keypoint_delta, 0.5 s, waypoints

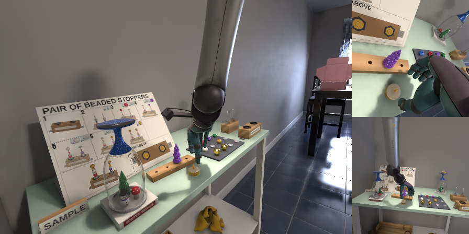R 49 256 514, 0 100 2, -10 -2 99, 54, tips 15 13 124, 21 82 126, 4 82 125, -12 81 122, -28 84 110. Camera 321, -2 23 97, 100 7 0

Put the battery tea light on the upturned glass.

R485523487497499504503500496t500500500i500497500m500498500r500499500l500500500
